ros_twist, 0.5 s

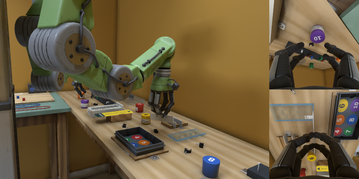R 445 -29 92, 1 1 -100, -100 -2 -1, 0, tips 18 -6 146, 18 6 146, -18 5 145, -18 -5 145. L 292 471 80, 35 29 -89, -63 78 0, 55, tips 18 36 147, 18 -35 146, -18 -35 146, -18 35 146. Base. Camera -37 -668 333, 48 86 -19, 88 -48 4

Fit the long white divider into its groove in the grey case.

right_twist: {linear: {x: -0.195, y: -0.074, z: -0.008}, angular: {x: 0.00, y: 0.00, z: 0.00}}
right_gripper: {position: 0.000}
right_thumb: {thumb_x: 0.000, thumb_y: 0.000, thumb_z: 0.000}
right_index: {index_x: 0.000, index_y: 0.000, index_z: 0.000}
right_middle: {middle_x: 0.000, middle_y: 0.000, middle_z: 0.000}
right_ring: {ring_x: 0.000, ring_y: 0.000, ring_z: 0.000}
left_twist: {linear: {x: -0.001, y: -0.001, z: 0.001}, angular: {x: 0.00, y: 0.00, z: 0.00}}
left_gripper: {position: 0.055}
left_thumb: {thumb_x: 0.000, thumb_y: 0.000, thumb_z: 0.000}
left_index: {index_x: 0.000, index_y: 0.000, index_z: 0.000}
left_middle: {middle_x: 0.000, middle_y: 0.000, middle_z: 0.000}
left_ring: {ring_x: 0.000, ring_y: 0.000, ring_z: 0.000}
cmd_vel: {linear: {x: 0.000, y: 0.000}, angular: {z: 0.000}}
